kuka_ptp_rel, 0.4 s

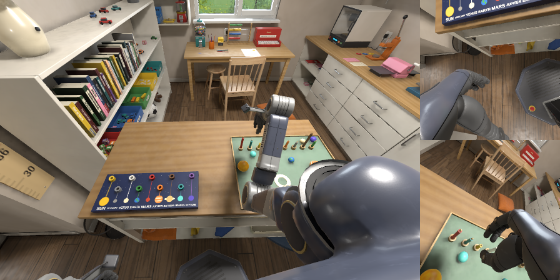R joints 24 32 14 99 -4 -93 -7, 473 -466 224, 0 1 -100, 83 -56 0, 22, tips 15 29 124, 23 66 125, 6 66 125, -10 40 66, -21 39 59. L joints 10 -25 0 140 0 -110 0, 187 213 136, -52 -9 -85, -84 -14 53, 96, tips 15 12 123, 21 -106 124, 4 -106 125, -13 -107 122, -28 -104 102. Torso joints 650. Base. Head -26 48. Camera 103 -36 729, 60 -30 -74, -45 -90 0

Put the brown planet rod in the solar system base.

R: PTP_REL {A1 8.29, A2 4.44, A3 3.76, A4 -9.03, A5 -1.53, A6 5.28, A7 -2.52}
R: GRIP(27.5)
